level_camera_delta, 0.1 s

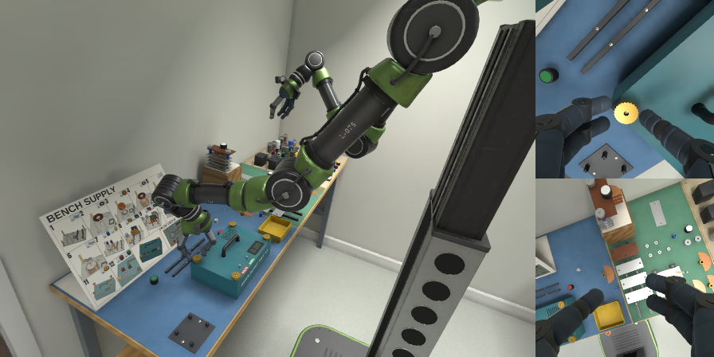R 67 314 1171, -32 93 20, 65 6 76, 42, tips 0 -30 145, 12 29 147, -12 29 146. L -165 647 709, -2 100 0, 96 2 28, 28, tips 0 23 146, 12 -22 147, -12 -22 146. Base. Camera 1556, 4 46 89, 100 -9 0

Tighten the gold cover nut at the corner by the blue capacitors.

R500500500500500500499t500500500i500500500m500500500 L503496499501426498499t500499500i500500500m500501500 B500500500
